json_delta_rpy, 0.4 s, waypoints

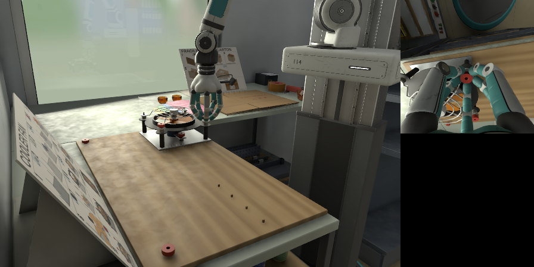R 298 -311 928, 0 0 -100, 98 20 0, 24, tips 0 -21 146, 18 -7 146, 12 15 146, -12 15 146, -19 -7 147. Base. Camera 1072 445 1243, -66 -67 -33, -71 70 1

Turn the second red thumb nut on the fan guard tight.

{"arm": {"position": {"x": 0.0, "y": 0.3, "z": 14.8}, "rotation": {"roll": 0.1, "pitch": 0.1, "yaw": 1.5}, "grip": 0.16, "thumb": {"thumb_x": 0.0, "thumb_y": -1.1, "thumb_z": 0.4}, "index": {"index_x": -0.1, "index_y": 1.0, "index_z": 1.3}, "middle": {"middle_x": -0.6, "middle_y": -0.1, "middle_z": 1.4}, "ring": {"ring_x": -0.4, "ring_y": 1.2, "ring_z": 0.5}, "little": {"little_x": 1.2, "little_y": 2.0, "little_z": 0.3}}}
